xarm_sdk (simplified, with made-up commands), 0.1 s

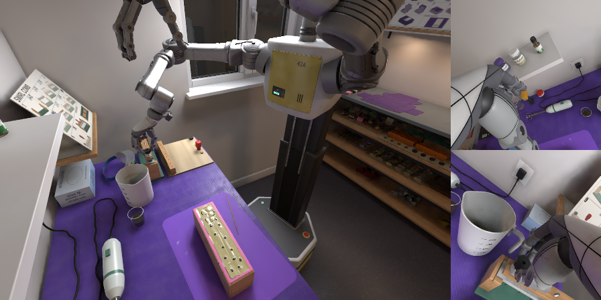R 649 -327 162, 0 0 -100, 97 -25 0, 19, tips 16 34 134, 26 71 135, 6 68 135, -11 47 60. L 675 -6 606, 0 0 -100, -100 0 0, 104, tips 9 10 133, 25 -112 135, 6 -113 135, -11 -113 131. Base. Camera 893 461 687, -54 -61 -58, -74 67 -1
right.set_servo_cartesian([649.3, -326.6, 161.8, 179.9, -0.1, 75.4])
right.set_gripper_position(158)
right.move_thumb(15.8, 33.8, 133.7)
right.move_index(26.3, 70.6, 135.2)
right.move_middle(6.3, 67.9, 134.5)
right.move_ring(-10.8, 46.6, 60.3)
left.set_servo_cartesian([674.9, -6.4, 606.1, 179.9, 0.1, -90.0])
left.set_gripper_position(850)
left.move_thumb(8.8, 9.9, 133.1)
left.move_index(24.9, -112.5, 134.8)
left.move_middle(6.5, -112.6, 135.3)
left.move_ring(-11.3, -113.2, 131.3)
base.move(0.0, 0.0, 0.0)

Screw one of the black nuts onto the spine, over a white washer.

right.set_servo_cartesian([648.8, -326.4, 160.6, 179.9, -0.1, 75.4])
right.set_gripper_position(36)
right.move_thumb(14.8, 48.7, 129.8)
right.move_index(24.3, 59.6, 132.2)
right.move_middle(6.3, 65.2, 133.4)
left.set_servo_cartesian([675.1, -6.1, 606.0, 179.9, 0.1, -90.0])
base.move(0.0, -0.1, 0.0)
